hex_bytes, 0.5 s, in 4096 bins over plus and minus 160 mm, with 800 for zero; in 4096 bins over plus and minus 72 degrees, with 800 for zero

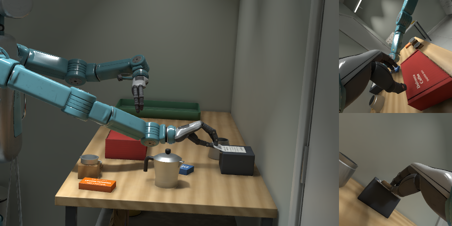R 178 459 1803, 82 57 -2, 57 -82 -2, 0, tips 15 43 124, 21 53 125, 4 54 125. L -100 392 2036, 9 94 -33, -7 34 94, 58, tips 15 -10 124, 21 -83 126, 4 -83 125. Base. Camera 548, 1 19 98, 100 -6 0

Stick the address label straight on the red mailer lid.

808B32724800800800FFF800800800800800800800800800800800800800800800656800800800800800800800800800800800800
